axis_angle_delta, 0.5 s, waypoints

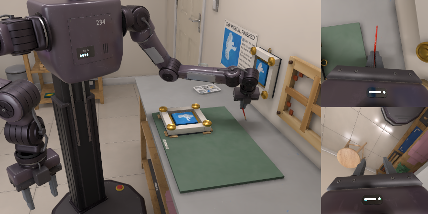R 422 -339 171, 0 0 -100, -9 100 0, 52. L 371 646 81, -27 35 -90, 70 71 6, 3. Base. Camera 1020 -463 725, -66 58 -47, 66 75 1

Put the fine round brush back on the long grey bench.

right position: 0.0 0.0 0.0
left position: 1.6 0.8 -5.9; rotation: 0.01 -0.39 0.92 25.2; gripper: 0.0
base: 0.0 0.0 0.0
